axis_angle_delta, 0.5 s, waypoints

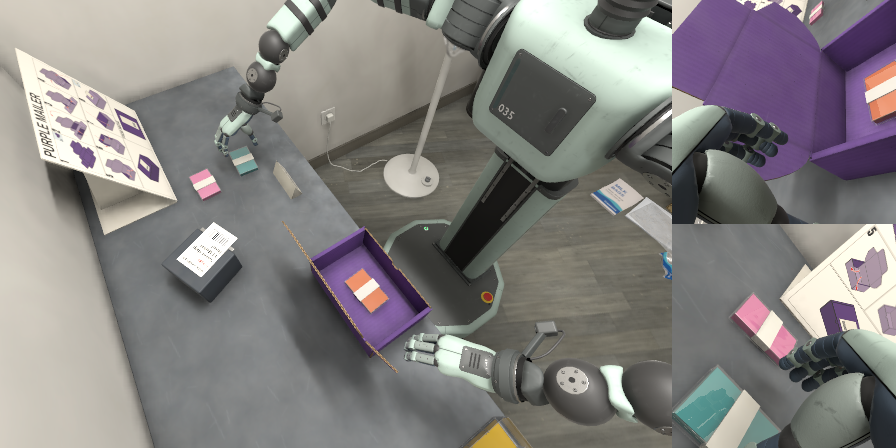R 536 -473 851, 4 0 -100, 100 -6 4, 73, tips 13 -4 105, 18 82 106, 3 82 105, -11 82 103. L 464 218 935, 12 -17 -98, -57 80 -20, 75, tips 12 5 104, 18 -83 105, 3 -83 105, -11 -83 102. Base. Camera 651 198 1510, -27 -43 -86, -85 53 0

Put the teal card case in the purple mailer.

right position: 0.2 0.0 -5.6; rotation: 0.06 0.12 -0.99 0.5; gripper: 7.3; thumb: 0.0 0.0 0.0; index: 0.0 -0.1 0.0; middle: 0.0 0.0 0.0; ring: 0.0 0.0 0.0
left position: 0.0 0.0 0.0; rotation: -0.50 0.86 0.00 0.1; gripper: 7.5; thumb: 0.0 0.0 0.0; index: 0.0 0.0 0.0; middle: 0.0 0.0 0.0; ring: 0.0 0.1 0.0
base: 0.0 0.0 0.0
